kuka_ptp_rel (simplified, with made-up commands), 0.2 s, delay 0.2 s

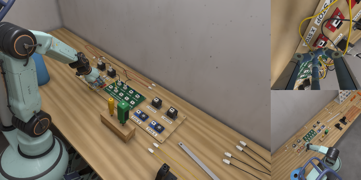R joints -15 -7 134 -37 19 46, 393 69 914, 46 -3 -89, 89 2 46, 3, tips 0 -2 144, 13 4 145, -12 4 145. Torso joints 153. Base. Camera -105 -660 1679, 55 48 -69, 68 -73 4

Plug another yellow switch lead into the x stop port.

PTP_REL {A1 -1.69, A2 1.11, A3 -1.70, A4 -0.90, A5 1.28, A6 2.03}
GRIP(1.2)
